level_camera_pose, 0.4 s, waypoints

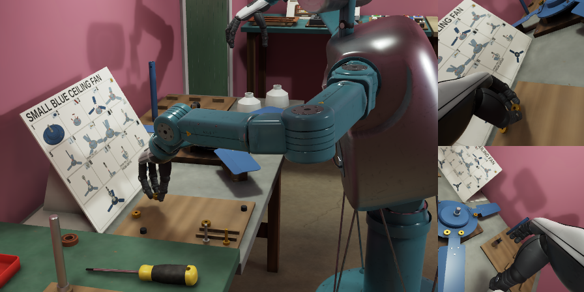R 83 344 1769, 0 100 0, -100 0 -3, 86, tips 15 -4 124, 21 97 125, 4 98 125. L -152 567 1188, 0 100 0, 66 0 -75, 10, tips 15 -32 124, 25 -58 125, 6 -58 125. Base. Camera 616, -1 36 93, 100 2 0
R521586692500600500400500497086t500500500i500500500m500500500 L462642547500600500566500425010t500500500i500500500m500500500 B500500500

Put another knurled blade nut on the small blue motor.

R521586692500600500400500497087i500499500 L465626573500600500582500443000t502486496i498507497m500506497
